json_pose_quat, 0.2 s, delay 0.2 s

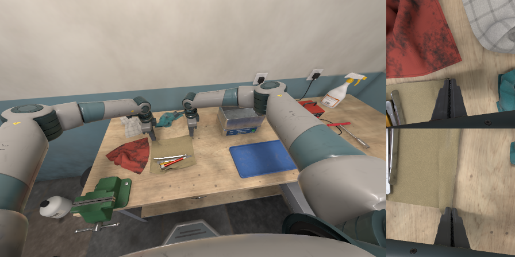R 661 -73 929, 0 0 -100, 100 1 0, 2. L 660 168 928, -1 0 -100, 100 1 -1, 2. Base. Head -8 48. Camera 136 -10 1578, 66 -9 -75, -14 -99 0
{"right": {"position": [0.661, -0.073, 0.929], "rotation": [0.000, 0.704, 0.710, -0.002], "gripper": 0.002}, "left": {"position": [0.660, 0.168, 0.928], "rotation": [0.003, -0.705, -0.709, 0.001], "gripper": 0.002}, "base": [0.000, 0.000, 0.000], "head": [-0.140, 0.839]}

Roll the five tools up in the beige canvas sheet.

{"right": {"position": [0.663, -0.085, 0.921], "rotation": [0.001, 0.704, 0.710, -0.001]}, "left": {"position": [0.661, 0.172, 0.920], "gripper": 0.004}}
